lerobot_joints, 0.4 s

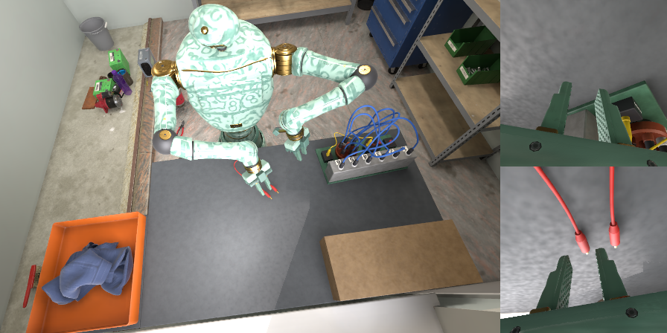R joints 98 5 -106 93 -142 70 -129, 514 93 43, 45 27 -85, -52 85 0, 28. L joints 113 56 -115 137 -143 105 -86, 392 268 80, 23 24 -94, -71 70 0, 28. Torso joints 313. Base. Camera 900 53 1028, -46 -1 -89, 12 99 -7
{"right_j1.pos": 97.6, "right_j2.pos": 4.8, "right_j3.pos": -106.3, "right_j4.pos": 93.1, "right_j5.pos": -141.8, "right_j6.pos": 69.6, "right_j7.pos": -129.4, "right_grip.pos": 26, "left_j1.pos": 113.3, "left_j2.pos": 56.0, "left_j3.pos": -115.5, "left_j4.pos": 136.8, "left_j5.pos": -142.6, "left_j6.pos": 105.3, "left_j7.pos": -86.0, "left_grip.pos": 26, "t1.pos": 313.3, "forward.pos": 0.0, "left.pos": 0.0, "turn_left.pos": 0.0}

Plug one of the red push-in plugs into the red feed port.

{"right_j1.pos": 96.2, "right_j2.pos": 4.7, "right_j3.pos": -106.2, "right_j4.pos": 91.8, "right_j5.pos": -141.9, "right_j6.pos": 68.4, "right_j7.pos": -131.0, "right_grip.pos": 26, "left_j1.pos": 113.2, "left_j2.pos": 56.0, "left_j3.pos": -115.5, "left_j4.pos": 136.8, "left_j5.pos": -142.7, "left_j6.pos": 105.2, "left_j7.pos": -85.9, "left_grip.pos": 26, "t1.pos": 313.9, "forward.pos": 0.0, "left.pos": -0.1, "turn_left.pos": 0.0}
